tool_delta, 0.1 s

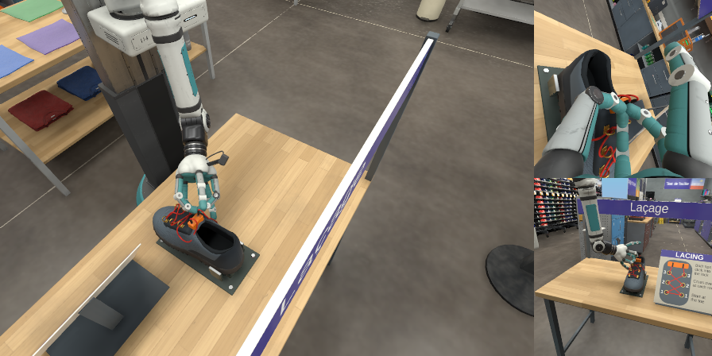R -177 660 391, 9 38 -92, -100 0 -10, 0, tips 0 -6 132, 90 -29 145, 7 6 135, -4 4 131, -89 -29 145. Base. Camera 849, 0 80 61, 100 0 0

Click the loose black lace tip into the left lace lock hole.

R498500501500500500500t500508493i500500500m491492491r505494495l500500500 B500500500
